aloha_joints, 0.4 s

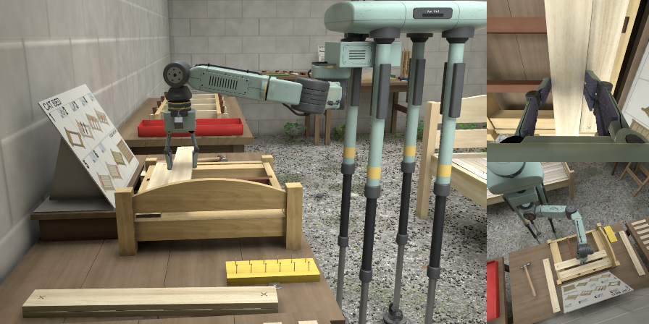R joints -72 95 81 81 -94 -99 80, 723 303 144, -1 -1 -100, 100 0 -1, 56. Torso joints 594. Base. Camera 647 1587 489, -7 -96 -26, -100 8 -1
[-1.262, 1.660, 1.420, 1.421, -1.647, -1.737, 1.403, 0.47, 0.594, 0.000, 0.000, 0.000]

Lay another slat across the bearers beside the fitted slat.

[-1.257, 1.657, 1.431, 1.378, -1.630, -1.725, 1.442, 0.37, 0.594, 0.000, 0.000, 0.000]
